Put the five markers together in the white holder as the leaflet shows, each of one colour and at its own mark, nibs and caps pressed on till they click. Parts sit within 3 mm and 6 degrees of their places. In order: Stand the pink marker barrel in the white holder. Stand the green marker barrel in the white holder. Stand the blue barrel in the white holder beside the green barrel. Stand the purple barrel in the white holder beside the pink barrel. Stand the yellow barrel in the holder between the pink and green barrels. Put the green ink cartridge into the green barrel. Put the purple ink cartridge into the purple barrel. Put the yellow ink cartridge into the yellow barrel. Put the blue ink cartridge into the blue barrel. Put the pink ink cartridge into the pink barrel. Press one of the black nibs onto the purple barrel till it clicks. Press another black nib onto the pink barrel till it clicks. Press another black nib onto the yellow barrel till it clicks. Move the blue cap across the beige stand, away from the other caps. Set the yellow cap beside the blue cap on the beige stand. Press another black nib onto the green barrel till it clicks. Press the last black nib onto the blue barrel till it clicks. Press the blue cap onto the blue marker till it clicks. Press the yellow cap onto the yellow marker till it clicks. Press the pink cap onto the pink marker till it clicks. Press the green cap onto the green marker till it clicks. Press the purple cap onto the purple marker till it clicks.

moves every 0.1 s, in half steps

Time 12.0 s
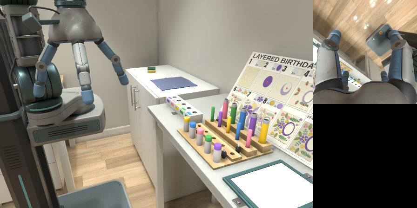C523 R459533364500600500461500592160t500407658i593500658m500593658r407500658e407477407

hold
R500494500
R500482500e500482500
R500464500e500464500
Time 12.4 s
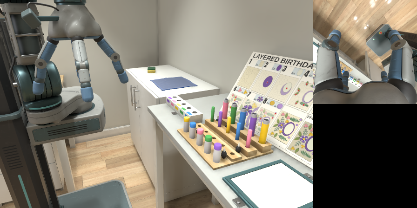C523 R459531364500600500461500592160t500407658i593500658m500593658r407500658e407476407

R500448500e498452500
R500442500e496454501
R500444500e497454503
R500450502e500454502
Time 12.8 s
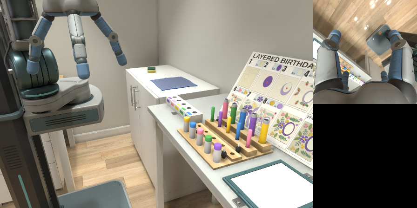C523 R459520364500600499461501592160t500407658i593500658m500593658r407500658e406466408

R500460502e506454499
R500474500e507466496
hold
hold
